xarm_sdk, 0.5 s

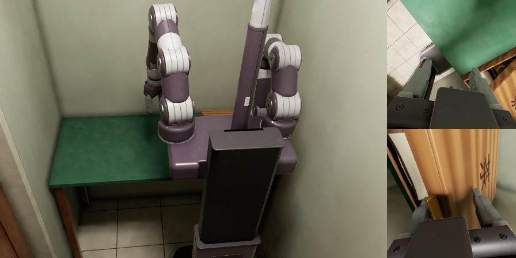R 354 -189 233, 50 0 -87, 87 -1 50, 74. L 378 248 364, 1 0 -100, 71 -70 1, 70. Base. Camera -895 297 1350, 74 -13 -66, -12 -99 6
right.set_servo_cartesian([353.8, -189.5, 232.5, 150.0, 0.0, 89.6])
right.set_gripper_position(665)
left.set_servo_cartesian([377.6, 248.0, 364.0, 179.7, -0.5, 45.3])
left.set_gripper_position(630)
base.move(0.0, 0.0, 0.0)

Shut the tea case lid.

right.set_servo_cartesian([340.7, -189.3, 197.0, 150.1, 0.0, 89.7])
right.set_gripper_position(739)
left.set_servo_cartesian([377.8, 248.1, 363.9, 179.7, -0.4, 45.3])
base.move(0.0, -0.1, 0.0)
